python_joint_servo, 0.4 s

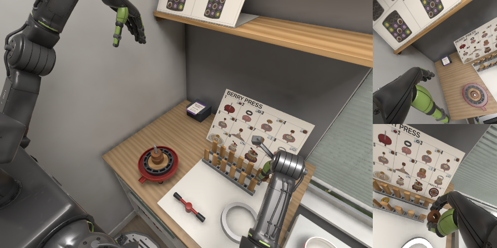R joints 53 54 -24 80 60 -87 26, 561 -426 1041, -8 26 -96, 95 -25 -15, 27, tips 16 24 124, 24 65 125, 7 69 126, -10 42 56, -22 42 51. L joints 137 3 -86 30 96 -113 33, 500 92 1439, -22 -3 -97, -97 -9 23, 96, tips 15 12 123, 21 -106 124, 4 -106 125, -13 -107 122, -28 -104 102. Torso joints 459. Base. Camera 107 -417 1651, 58 43 -69, 58 -81 -2
right.servo_j([0.928, 0.946, -0.421, 1.392, 1.056, -1.510, 0.458])
right.gripper.move(0.027)
right.move_thumb(0.016, 0.024, 0.124)
right.move_index(0.024, 0.065, 0.125)
right.move_middle(0.007, 0.069, 0.126)
right.move_ring(-0.010, 0.042, 0.056)
right.move_little(-0.022, 0.042, 0.051)
left.servo_j([2.387, 0.061, -1.500, 0.519, 1.670, -1.970, 0.575])
left.gripper.move(0.096)
left.move_thumb(0.015, 0.012, 0.123)
left.move_index(0.021, -0.106, 0.124)
left.move_middle(0.004, -0.106, 0.125)
left.move_ring(-0.013, -0.107, 0.122)
left.move_little(-0.028, -0.104, 0.102)
torso.move(0.459)
base.move(0.000, 0.000, 0.000)

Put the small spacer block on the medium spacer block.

right.servo_j([1.018, 0.899, -0.453, 1.611, 1.113, -1.760, 0.671])
right.gripper.move(0.012)
right.move_thumb(0.017, 0.041, 0.120)
right.move_index(0.023, 0.057, 0.123)
right.move_middle(0.006, 0.059, 0.123)
right.move_ring(-0.010, 0.043, 0.056)
right.move_little(-0.021, 0.041, 0.051)
left.servo_j([2.388, 0.057, -1.500, 0.513, 1.669, -1.971, 0.572])
